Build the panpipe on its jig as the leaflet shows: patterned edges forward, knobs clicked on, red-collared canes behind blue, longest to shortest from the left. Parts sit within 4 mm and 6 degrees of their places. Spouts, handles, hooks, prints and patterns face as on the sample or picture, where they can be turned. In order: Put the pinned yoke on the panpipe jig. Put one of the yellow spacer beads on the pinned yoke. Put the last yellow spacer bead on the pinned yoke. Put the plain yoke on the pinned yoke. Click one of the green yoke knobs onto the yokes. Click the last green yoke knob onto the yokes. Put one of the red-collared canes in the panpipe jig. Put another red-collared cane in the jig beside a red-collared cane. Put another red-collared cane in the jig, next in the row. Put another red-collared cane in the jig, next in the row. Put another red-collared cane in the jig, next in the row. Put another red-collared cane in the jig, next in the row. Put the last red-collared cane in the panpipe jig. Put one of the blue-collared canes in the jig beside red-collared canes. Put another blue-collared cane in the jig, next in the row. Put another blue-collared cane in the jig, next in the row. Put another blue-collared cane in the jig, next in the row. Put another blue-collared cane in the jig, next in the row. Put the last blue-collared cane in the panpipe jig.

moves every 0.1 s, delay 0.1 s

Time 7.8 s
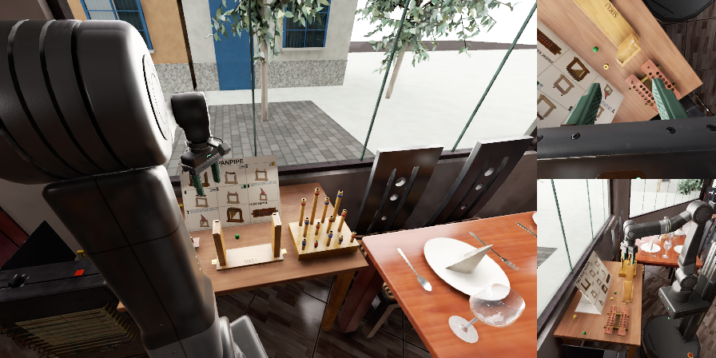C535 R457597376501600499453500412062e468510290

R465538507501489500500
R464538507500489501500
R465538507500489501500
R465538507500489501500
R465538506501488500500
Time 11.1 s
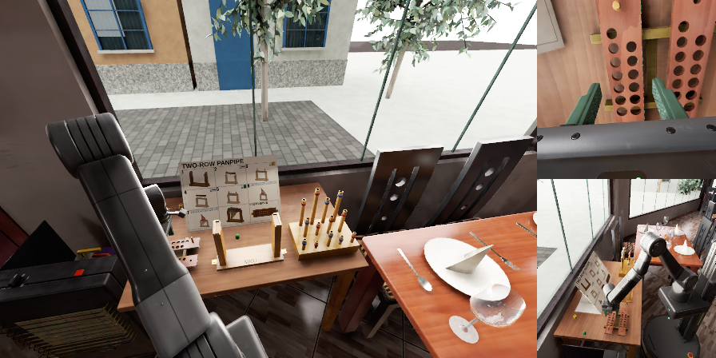C535 R402678388500600500517500402062e423543337

R501518500
R501514499
R500507499
hold
hold
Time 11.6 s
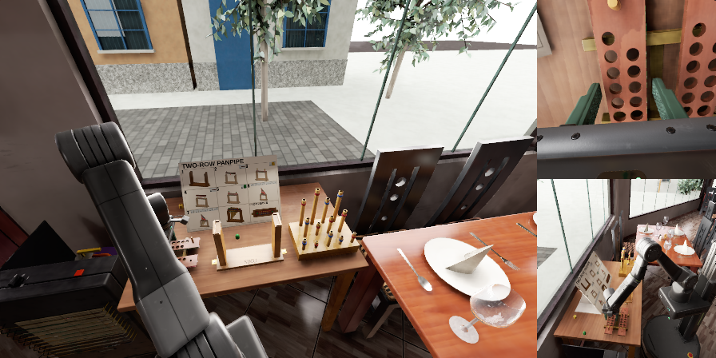C535 R402686388500600500517500402062e419548341

R501499500500500500480
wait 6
R500500499500500500490
hold
hold
hold
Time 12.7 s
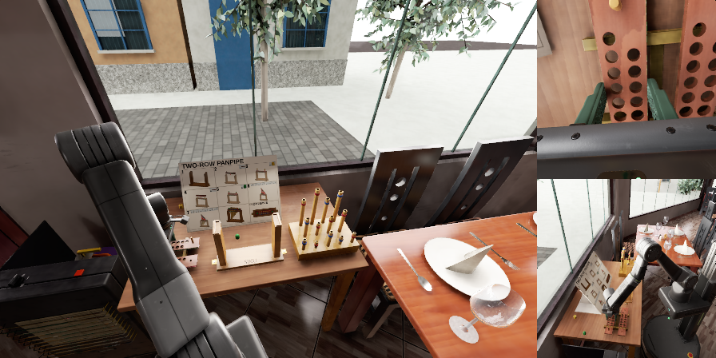C535 R402686388500600500517500402048e419548341

R501491499
R501480500
R501464500
R501453499
R502446499
R504445499
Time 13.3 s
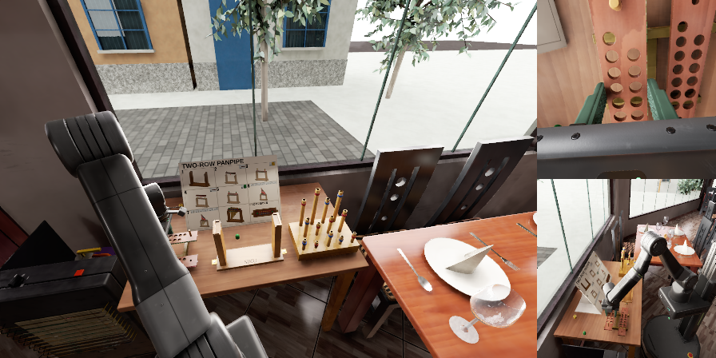C535 R402675388500600500517500402048e424540335

R511445499
R518447498
R527452496
R535458495
R543467495
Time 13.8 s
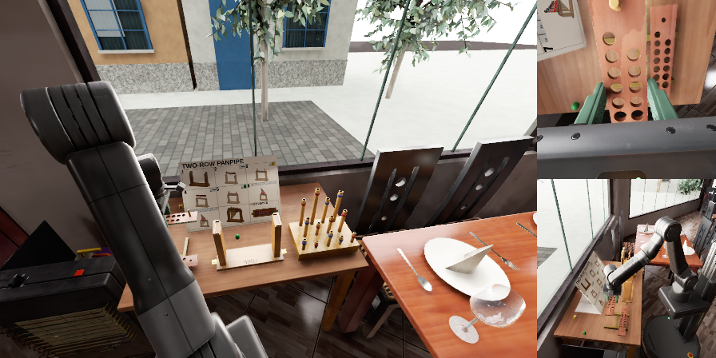C535 R407646387500600500517500402048e438525322

R549475495
R553484494
R554490493
R555494493
R555496493
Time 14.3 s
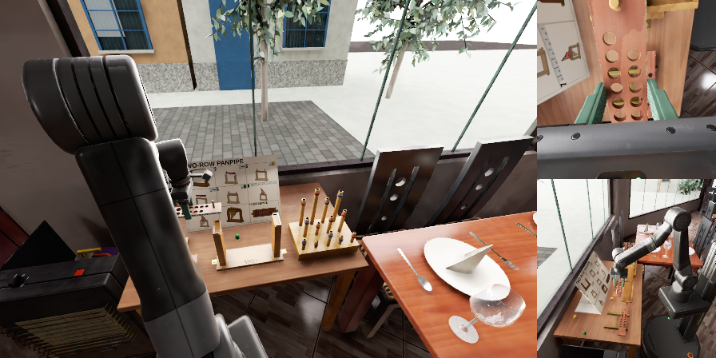C535 R435632384499600500517500402048e454517313

R556497494
R556497493
R556497493
R554499493
R549506494
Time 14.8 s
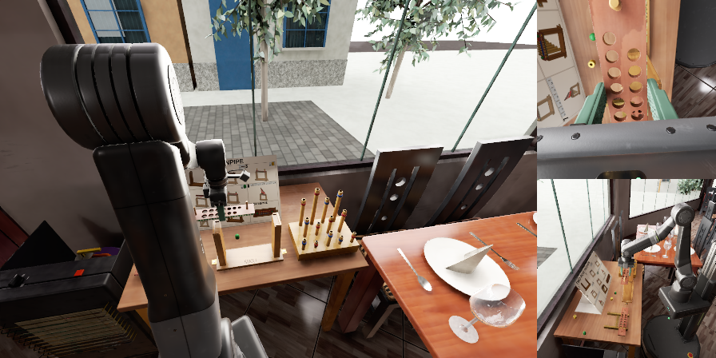C535 R465630381499600500517500402048e465514308

R542514495
R525518498
R509517499
R501511499
hold
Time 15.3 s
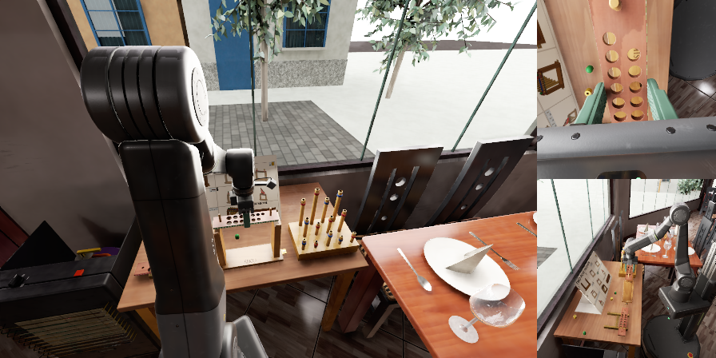C535 R482637379500600500517500402048e470515312

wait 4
R499500499
hold
hold
R499499500
hold
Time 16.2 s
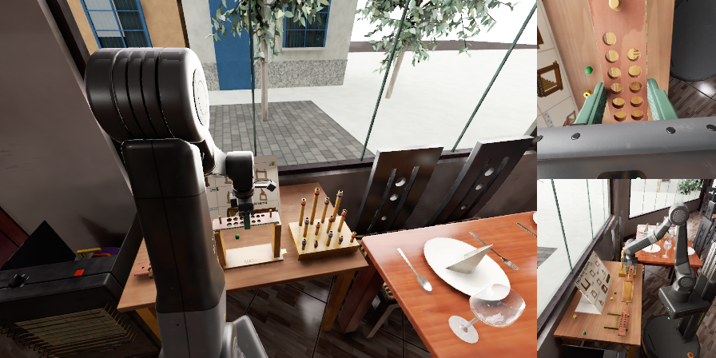C535 R482638379500600500517500402048e470515313

R500500499
R501502499
R501504500
R500504501
R500502502
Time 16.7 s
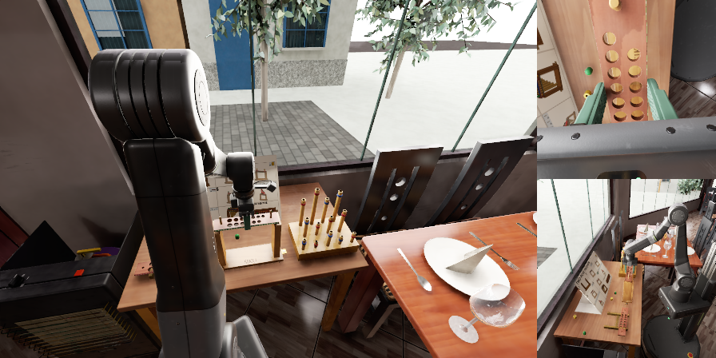C535 R482639379500600500517500401048e470516314

R499501501
R498500499
R498500497
R500500496
R501501497
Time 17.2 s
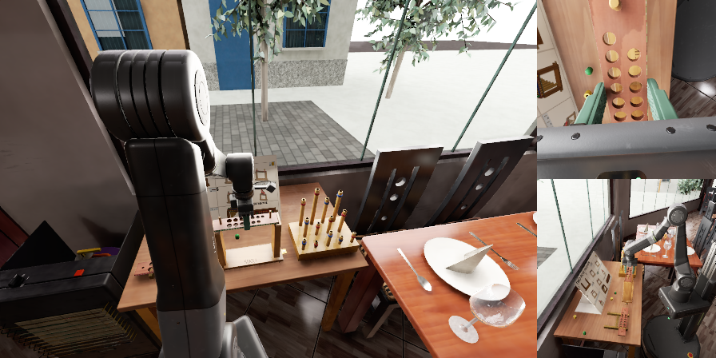C535 R482640379500600500517500402048e470516315

R502501498
R502501499
R502501500
R501501501
R499500501
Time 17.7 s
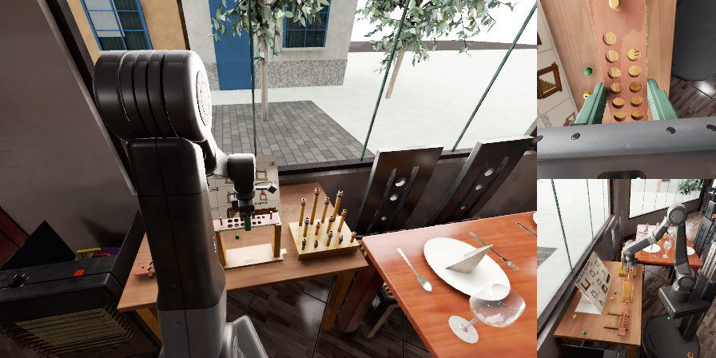C535 R483640379500600500517500401048e470516315

R497499500
R497500499
R498500498
R499500497
R499501498
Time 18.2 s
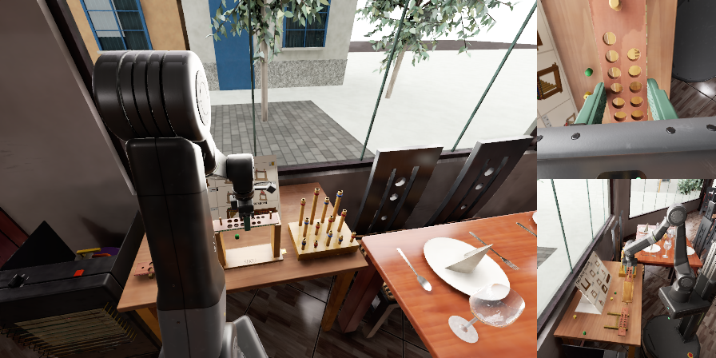C535 R482640379500600500517500402048e470516315

R500501499
R500502500
hold
R499501499
hold
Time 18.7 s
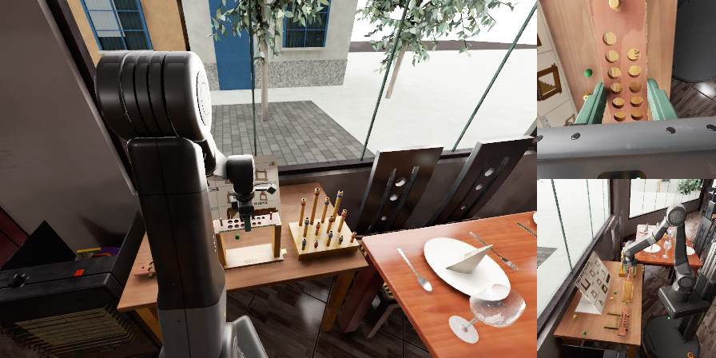C535 R483641380500600500517500402048e470516316

hold
R500499499
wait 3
R499500500500500500511
hold
R500500499
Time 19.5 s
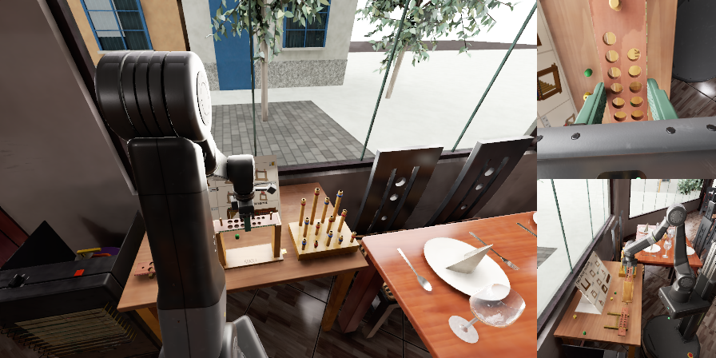C535 R482641380500600500517500401048e470516316

hold
hold
hold
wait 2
R499491499
R497483500500500500472
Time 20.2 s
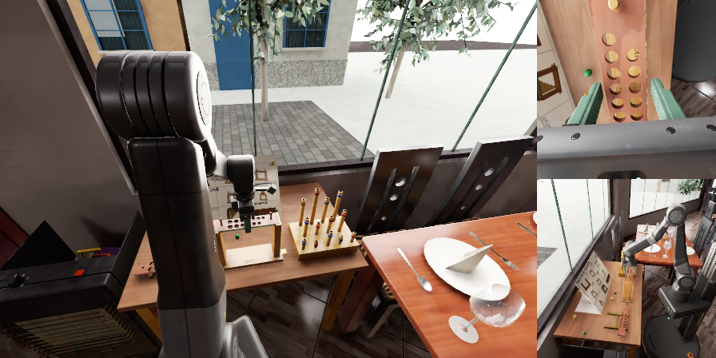C535 R483641379500600500517500401059e470516316

R488477507
R478478516
R467489524
R460503529
R457510531
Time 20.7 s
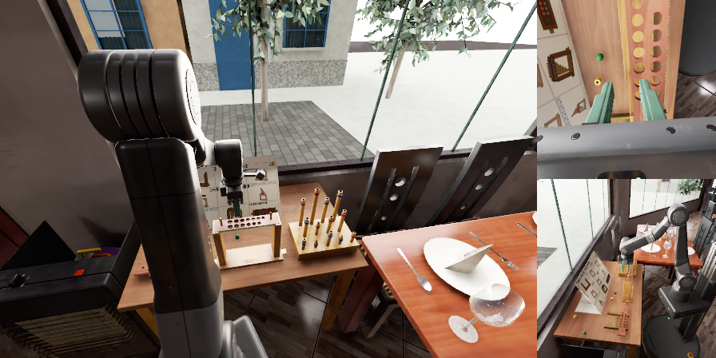C535 R474632386500600500517500402031e467516314

R458511531
R460516529
R464525526
R474537518
R485546510
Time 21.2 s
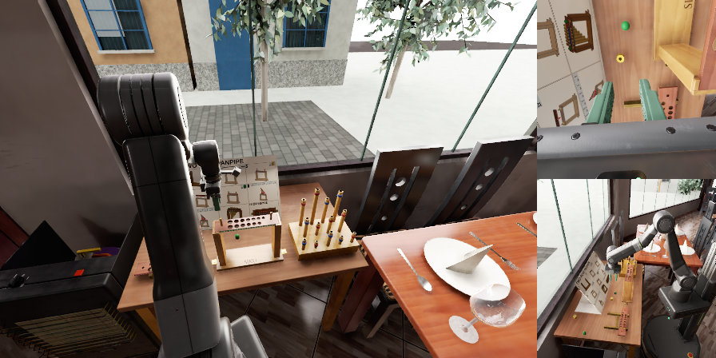C535 R451643403500600499517499402031e457524330

R494551504
R498552500
R500551499
R501546499
R501534499
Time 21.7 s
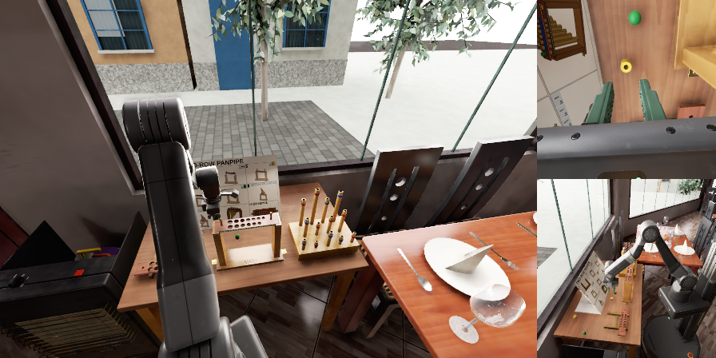C535 R448671405500600499517499402031e450537346

R500521499
R500509498
hold
R500499499
hold
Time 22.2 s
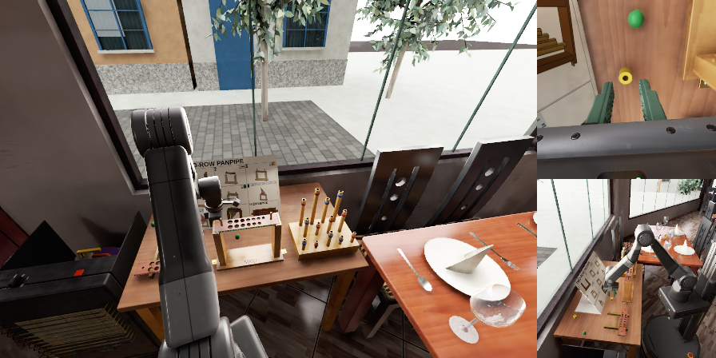C535 R448679405500600500517500401031e448544352

R500501500
R501505500
R501511500
R500515500
R500518499
R500516499
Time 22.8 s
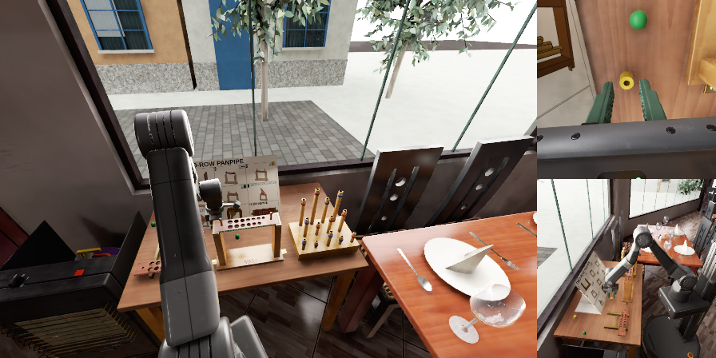C535 R448682405500600500517500401031e447547355

R500512499
R500506499
hold
hold
R500499499501500500480
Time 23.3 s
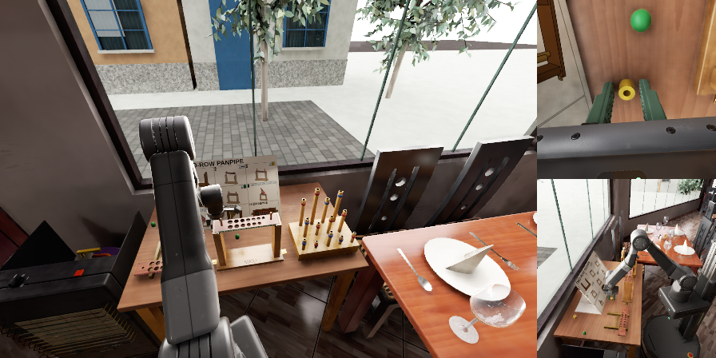C535 R448689405500600500517500401031e446550358

hold
R500499499500500500500
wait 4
R500499499500500500490
hold
hold
hold
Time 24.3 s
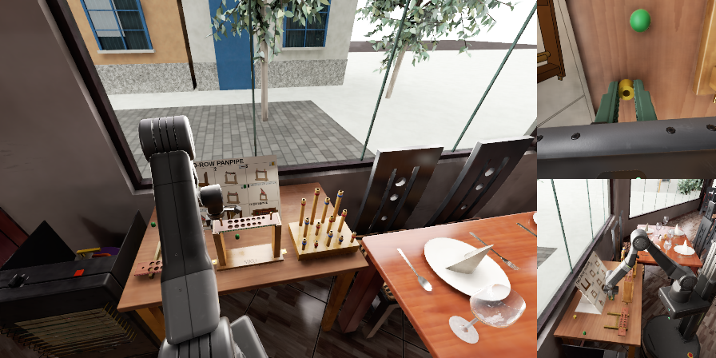C535 R448689405500600500517500401017e446550358

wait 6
R500491500
R501480499
R503465498
R505455497
R510449495
R515448493
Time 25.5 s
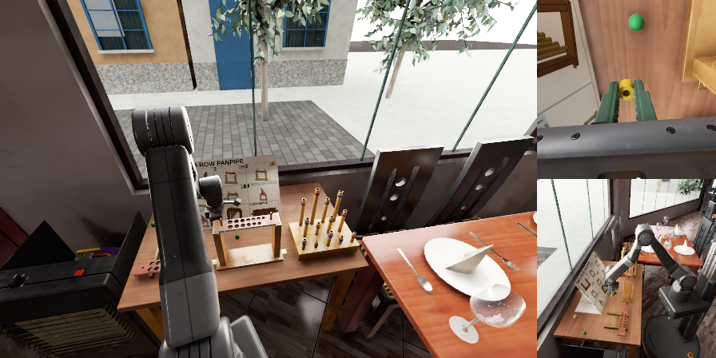C535 R449675405500600500517500401017e449541350

R521450491
R526452489
R531456486
R535460484
R539465483
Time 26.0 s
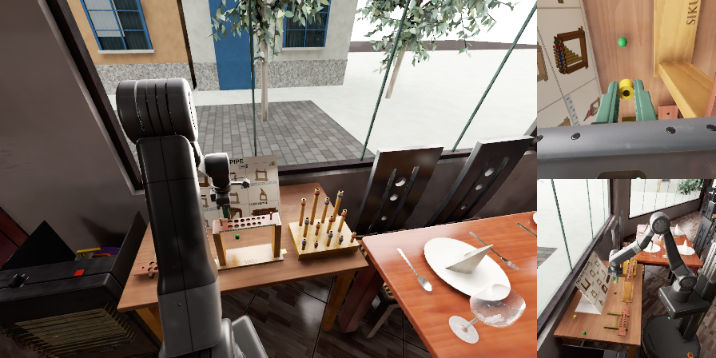C535 R461649400500600500517500402017e460526333

R542468483
R543470482
R543470481
R543470482
R543471482
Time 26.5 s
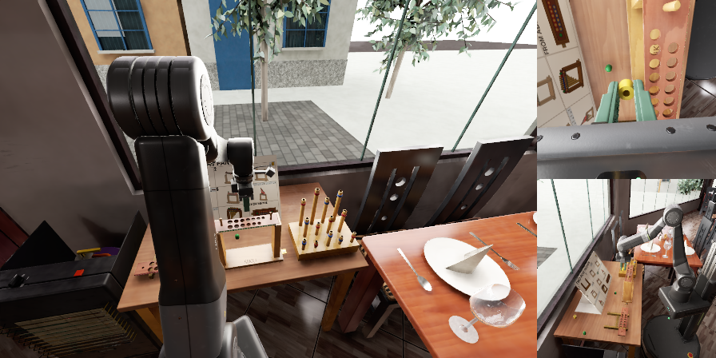C535 R484632391500600500517500401017e471517318

R541480483
R536490484
R522503490
R508512496
R500511499
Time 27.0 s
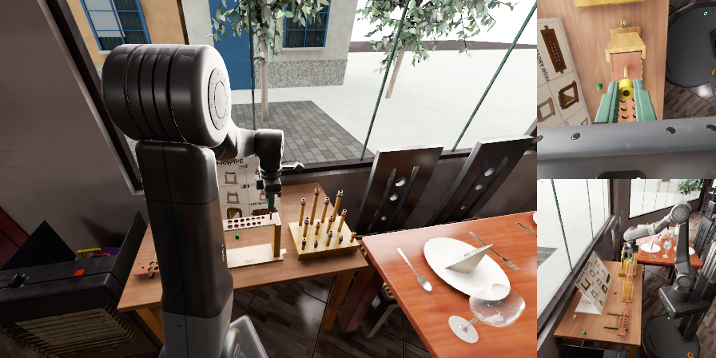C535 R503624383499600500517500401017e476515310

hold
hold
hold
R500501500
R500503500
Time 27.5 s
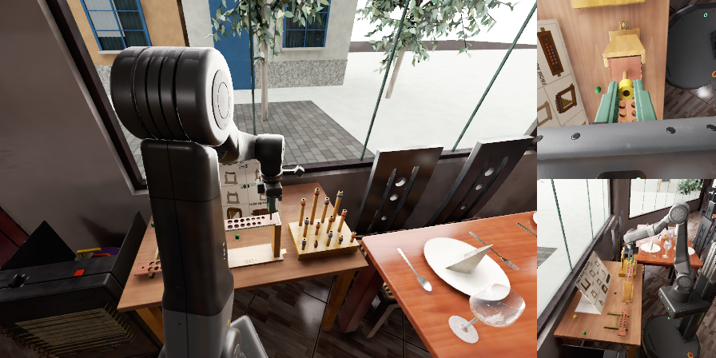C535 R503627383500600500517500401017e477515312

R500504500
R499505500
R499505500
R499505499
R500505499
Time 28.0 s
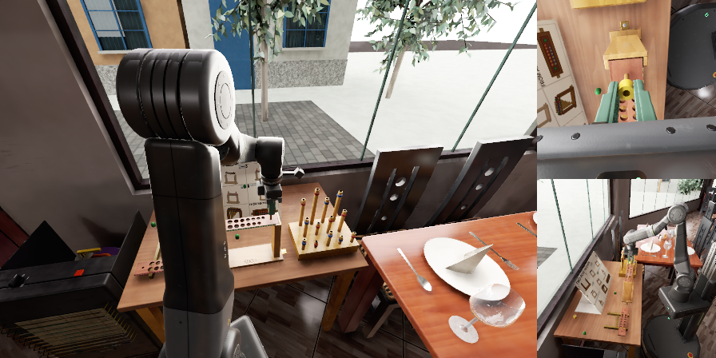C535 R503629383500600500517500401017e477516314

R500505499
R500505499
R499505499
R499505499
R499505499
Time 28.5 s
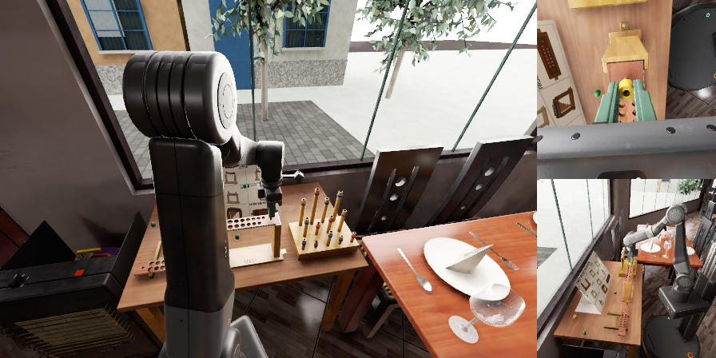C535 R503632383500600500517500401017e477516315

R500505499
R500506499
R499506499
R499505499
R500504499
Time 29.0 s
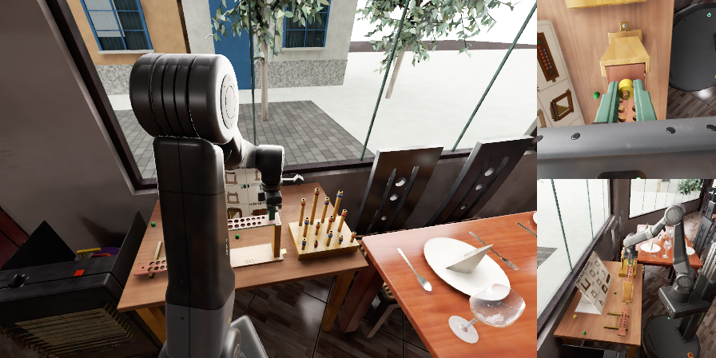C535 R504635383500600500517500401017e478517317

R500504499
hold
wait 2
R499499499500500500511
hold
hold
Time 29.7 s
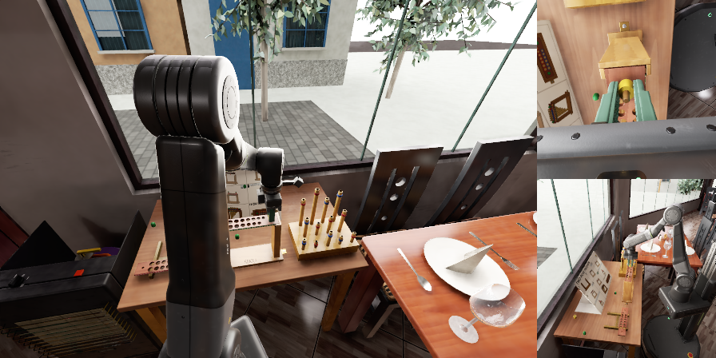C535 R503637383500600500517500401017e478518319

hold
hold
hold
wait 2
R500491500
R499481500
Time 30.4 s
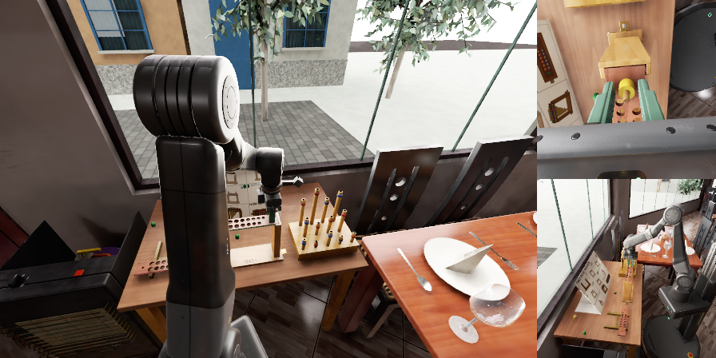C535 R503637383500600500517500401028e478518318

R497467501501499499500
R491460503501498498503
R477468511501496496500
R463483519501495495500
R454494524501496496500
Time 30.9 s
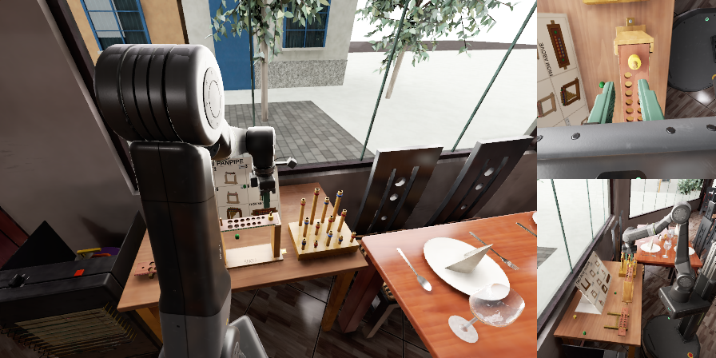C535 R499622386503600501520501402028e474514310

R452498525502496496500
R452499525502496496500
R452499524502496496500
R453500525502496497500
R453499525502496497500
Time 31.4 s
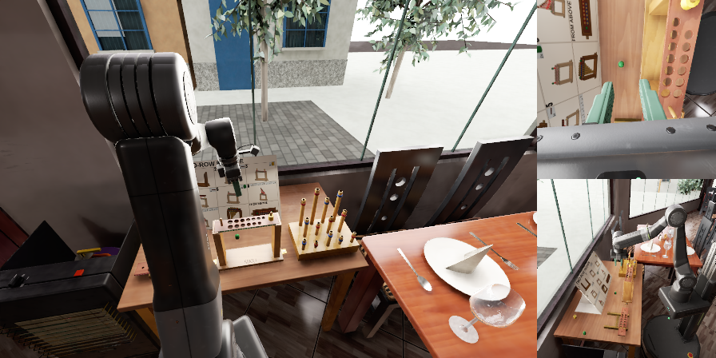C535 R471620401512599505529501404031e465517316

R453499525502496496500
R452499524502496496500
R453499524502496497500
R453498524502496497500
R453498525502496496500
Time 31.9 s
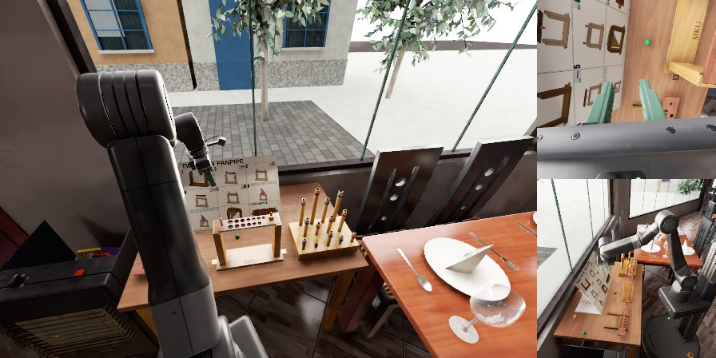C535 R446620415519598509536502407031e453523326

R453499525502496496500
R453499524502496497500
R453499524502496497500
R453498525502496496500
R453499525502496496500
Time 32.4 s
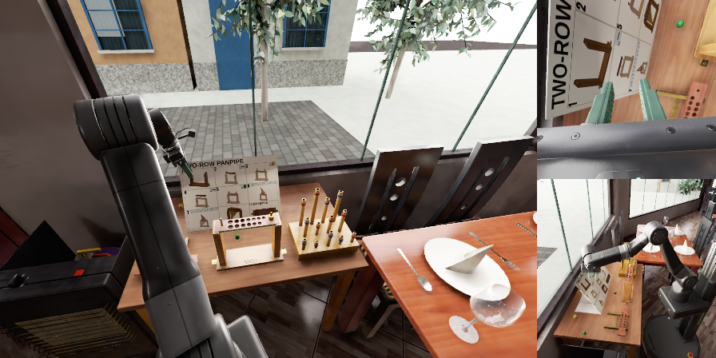C535 R423620427524596513542502409031e438534337

R454499525502496496500
R454499524502496496500
R454501525502495496500
R455507524502495496500
R463522520502495496500
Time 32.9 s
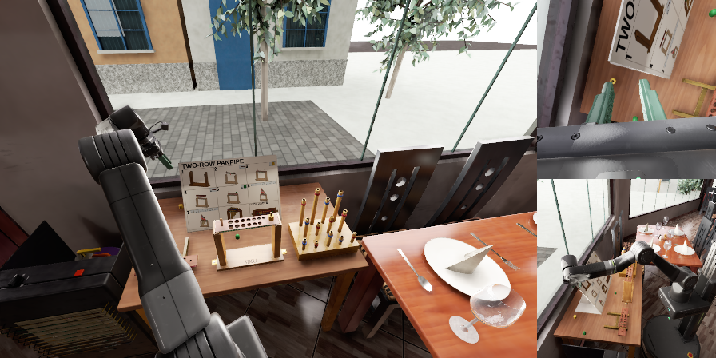C535 R395620442531593518550500413031e420555348

R474537515503495496500
R487546509503495496500
R496550503503496497500
R501553501503496497500
R501553500503496497500
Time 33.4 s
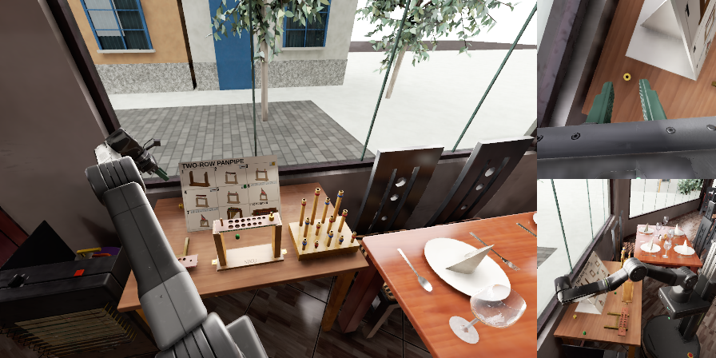C535 R385642448537590525557500418031e410575354

R501553500503496497500
R501552500503496497500
R502550501503496497500
R502546501503496497500
R502535500502497498500
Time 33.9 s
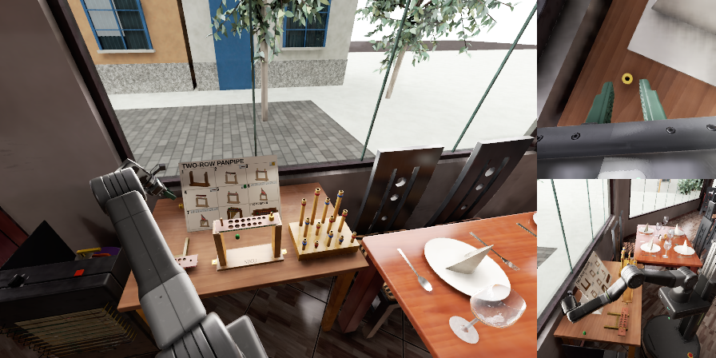C535 R386671448540586532563500422031e406585356

R501521499501498499500
R501509499
hold
hold
hold
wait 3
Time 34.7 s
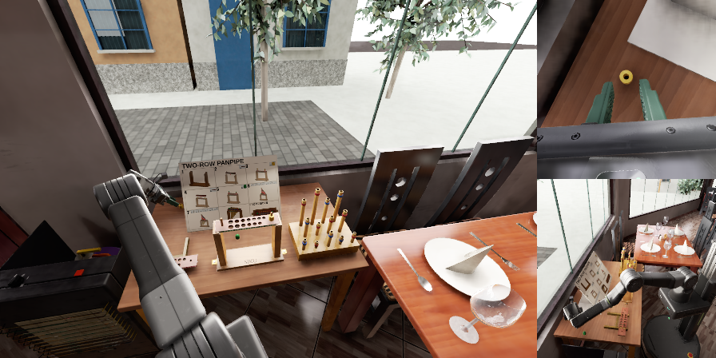C535 R386679448541585534565500424031e405591357

R502498500
hold
R501499499
hold
R501500500
R503504502
R506509504
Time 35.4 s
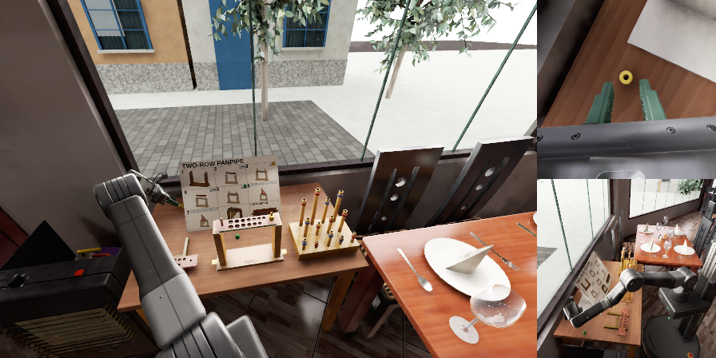C535 R386679449541585534565500424031e405590357

R508513506
R509514506
R508514505
R506510504
R503505502
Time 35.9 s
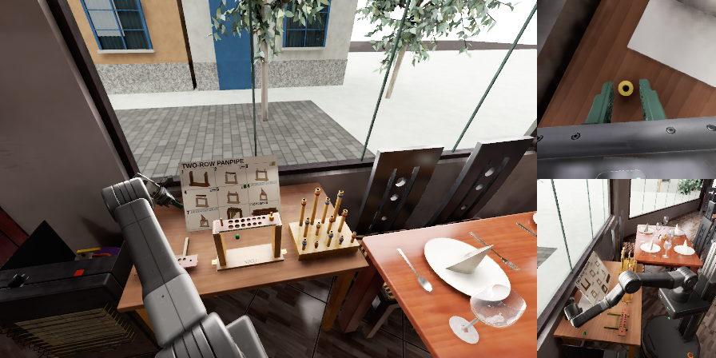C535 R389686451541585534565500424031e406596360

hold
hold
R501499499500500500480
hold
hold
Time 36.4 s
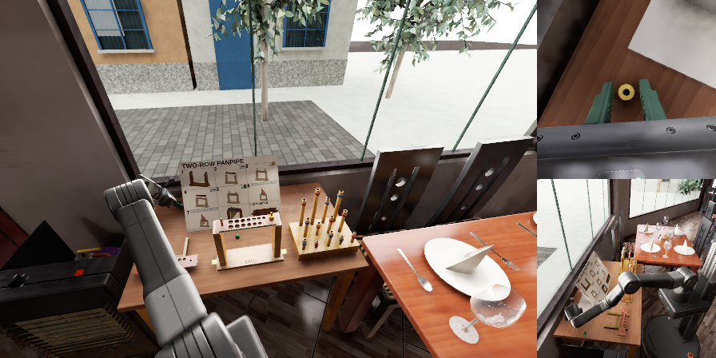C535 R390688452541585534565500424031e406597360

hold
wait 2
R497492497500500500490
R494483493500501500500
R490471487500503500500
R489462481500504500500
